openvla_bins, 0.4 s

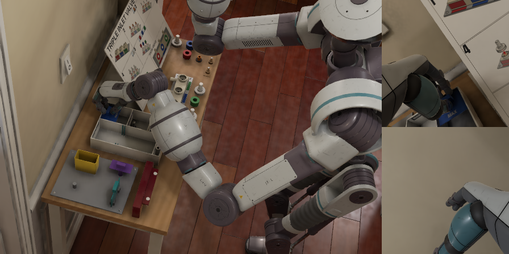R -166 -458 1776, -75 51 -41, -65 -68 34, 119, tips 21 -14 152, 30 130 154, 6 130 155. L -281 -64 2202, -25 58 77, 93 38 1, 8, tips 21 -45 152, 34 -74 155, 8 -73 154. Camera 1775, 12 -62 -78

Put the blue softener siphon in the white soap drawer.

128 128 128 128 128 128 255 128 128 128 128 128 128 128 128 128 128 125 125 128 128 128 26 128 130 129 128 126 128 128 125 128
